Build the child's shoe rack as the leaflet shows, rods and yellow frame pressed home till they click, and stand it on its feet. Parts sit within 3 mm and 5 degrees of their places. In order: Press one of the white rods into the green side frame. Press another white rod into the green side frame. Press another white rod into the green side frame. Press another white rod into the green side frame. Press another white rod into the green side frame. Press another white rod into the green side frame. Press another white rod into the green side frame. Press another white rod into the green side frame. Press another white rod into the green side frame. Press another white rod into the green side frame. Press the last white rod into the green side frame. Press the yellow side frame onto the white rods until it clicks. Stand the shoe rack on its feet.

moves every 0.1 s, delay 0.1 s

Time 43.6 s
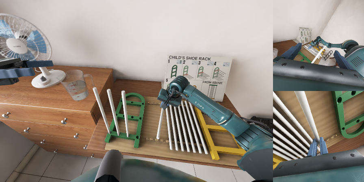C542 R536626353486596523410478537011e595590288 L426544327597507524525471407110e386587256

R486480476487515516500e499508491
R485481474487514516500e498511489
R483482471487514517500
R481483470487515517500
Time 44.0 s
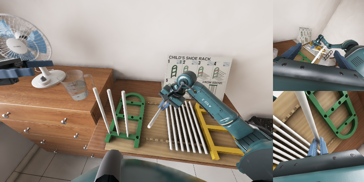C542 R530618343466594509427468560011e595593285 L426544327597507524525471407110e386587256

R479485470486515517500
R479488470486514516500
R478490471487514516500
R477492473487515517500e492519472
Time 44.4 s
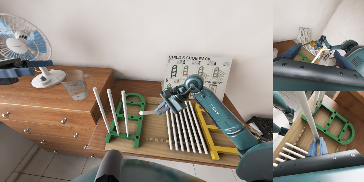C542 R522611330445583501451467581011e595599277 L426544327597507524525471407110e386586256

R476495475487515517500e489520469
R476497478487515516500e488519467
R476499481487515516500e486517466
R477502485487515517500e483517464
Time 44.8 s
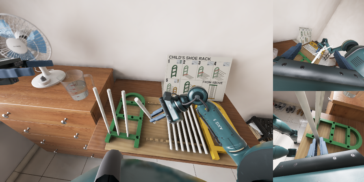C542 R512608319426568501478475594011e591606265 L426544327597507524525471407110e386586256

R478504489487515517500
R479505493488514516500
R481507497490511513500
R483509499492508509500
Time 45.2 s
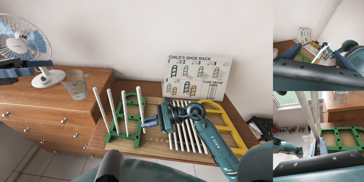C542 R502609314413548507503491600011e583613250 L426544327597507524525471407110e386586256

R489506500496505505500
hold
hold
hold
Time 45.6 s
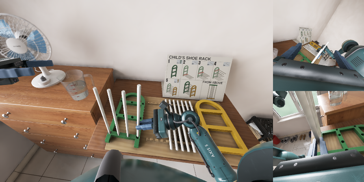C542 R498611314409541511512499599011e578615245 L426544327597507524525471407110e386586256

R500505500
R499510499
R499512499
R500512499
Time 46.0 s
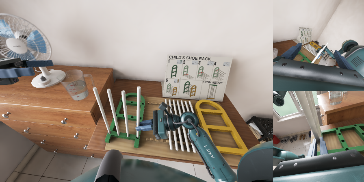C542 R497614314409541511512499599011e578615244 L426544327597507524525471407110e386586256

R500513499
R500512500
R500511500500500499500e496501497
R500511500
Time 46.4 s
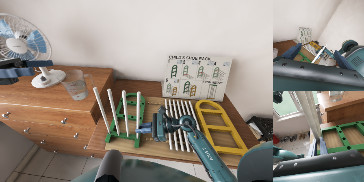C542 R497619314409541511512499599011e578615242 L426544327597507524525471407110e386586256

R500513500499500498500
R500516500
R500516500
R501515500
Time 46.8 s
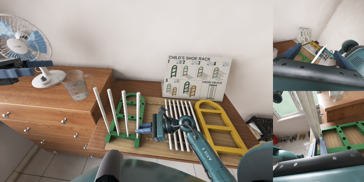C542 R497619314409540511512499599011e577615242 L426544327597507524525471407110e386587256

R501510500499500497500
R500505500499500498500
R500500500
R500495500499500499500
